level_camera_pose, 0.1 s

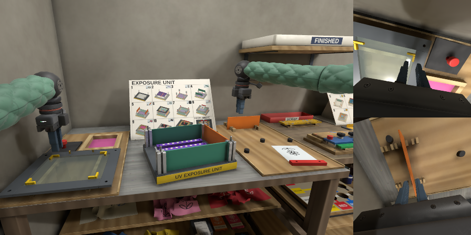R 327 245 967, -1 100 0, 17 0 -99, 18. L -412 280 609, -1 100 0, -17 0 99, 20. Base. Camera 353, 0 28 96, 100 0 0
R582561492499600500517500401018 L397570402499600500483500599020 B500500500

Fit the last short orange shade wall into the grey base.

R582564492499600500517500401018
